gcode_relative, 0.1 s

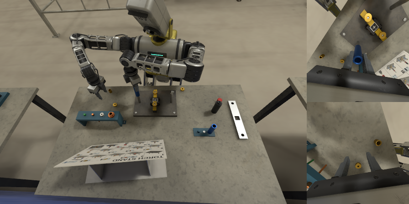R 351 -320 83, 0 0 -100, -100 10 0, 50. L 325 -80 178, 0 0 -100, 74 67 0, 25. Base. Camera 781 183 800, -51 -19 -84, -24 97 -7

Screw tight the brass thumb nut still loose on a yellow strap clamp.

T2 G91 G1 X0.0 Y0.0 Z-19.0 A0.0 B0.0 C0.0 S0.0
